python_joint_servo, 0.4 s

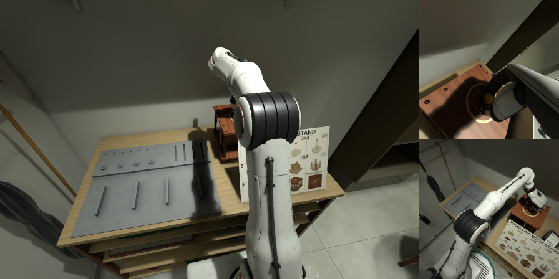R joints 3 29 71 -62 85 57, 726 -159 1078, -2 0 -100, 25 -97 0, 31, tips 21 41 177, 33 92 178, 8 93 178, -14 58 93, -30 56 84. Torso joints 495. Base. Camera 24 140 1568, 72 -14 -67, -19 -98 0
arm.servo_j([0.057, 0.504, 1.246, -1.084, 1.491, 0.987])
arm.gripper.move(0.031)
arm.move_thumb(0.021, 0.041, 0.177)
arm.move_index(0.033, 0.092, 0.178)
arm.move_middle(0.008, 0.093, 0.178)
arm.move_ring(-0.014, 0.058, 0.093)
arm.move_little(-0.030, 0.056, 0.084)
torso.move(0.495)
base.move(0.000, 0.000, 0.000)

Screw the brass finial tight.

arm.servo_j([0.169, 0.315, 1.517, -0.669, 0.903, 0.498])
arm.move_ring(-0.014, 0.057, 0.094)
